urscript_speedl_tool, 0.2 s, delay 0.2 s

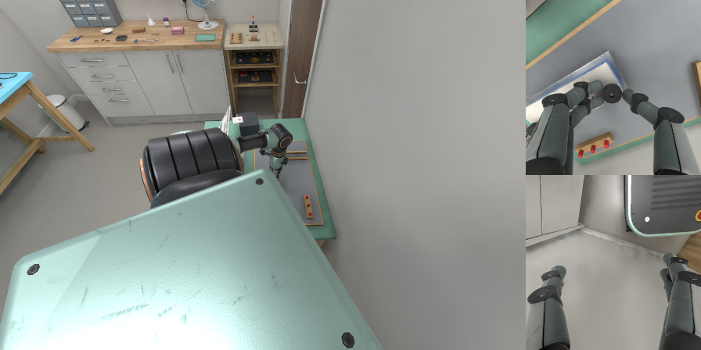R 234 1055 -258, 4 100 -2, -41 4 91, 126, tips 0 -75 146, 12 74 147, -12 74 147. L 61 743 540, 0 100 0, 51 0 86, 25, tips 0 21 145, 12 -22 147, -12 -20 146. Base. Head 65 54. Camera 1682, 0 81 59, 100 0 0

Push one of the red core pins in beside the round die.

speedl(in_tool([0.000, 0.000, 0.000, 0.00, 0.00, 0.00]), a=5) # right
rq_move(0) # right
set_thumb([0.000, 0.000, 0.000]) # right
set_index([0.000, 0.000, 0.000]) # right
set_middle([0.000, 0.000, 0.000]) # right
speedl(in_tool([-0.190, -0.012, -0.035, 0.00, -0.05, -0.55]), a=5) # left
rq_move(200) # left
set_thumb([0.000, 0.006, 0.000]) # left
set_index([0.000, 0.000, 0.000]) # left
set_middle([0.000, -0.005, 0.000]) # left
set_base([0.000, 0.000, 0.00])
set_head([0.00, 0.00])
